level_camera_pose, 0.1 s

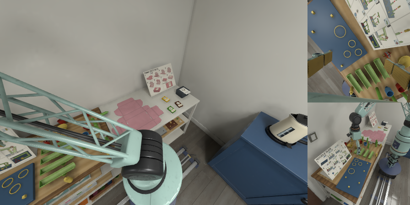R -879 597 148, 0 100 0, 7 0 100, 176. Base. Head -86 45. Camera 840, 0 71 71, 100 0 0
R280649287500600500507500600176 B500500500 E500500

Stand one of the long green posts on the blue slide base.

R280654287500600500507500600176
